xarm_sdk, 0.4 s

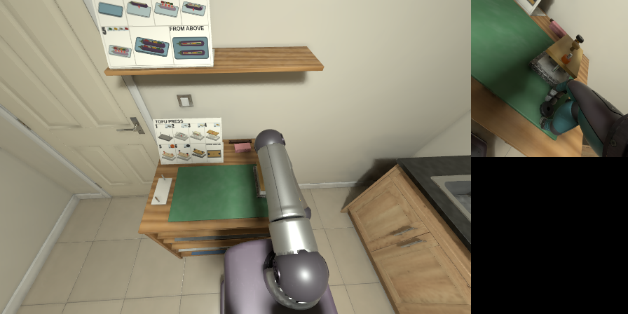R 387 -110 26, 0 0 -100, 99 13 0, 36, tips 15 22 124, 23 73 125, 6 73 125, -10 40 65, -21 39 59. Base. Camera 19 149 934, 63 -3 -77, -5 -100 0
arm.set_servo_cartesian([387.0, -109.8, 26.4, -179.9, 0.1, 97.3])
arm.set_gripper_position(322)
arm.move_thumb(15.2, 21.7, 124.1)
arm.move_index(23.1, 73.0, 125.4)
arm.move_middle(6.0, 73.2, 125.1)
arm.move_ring(-9.7, 40.3, 65.4)
arm.move_little(-21.2, 39.0, 59.1)
base.move(0.0, 0.0, 0.0)

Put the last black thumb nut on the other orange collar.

arm.set_gripper_position(124)
arm.move_thumb(15.3, 26.4, 124.2)
arm.move_index(23.8, 65.8, 125.3)
arm.move_middle(6.0, 66.1, 125.3)
arm.move_ring(-9.7, 40.5, 66.4)
arm.move_little(-20.9, 38.8, 59.7)
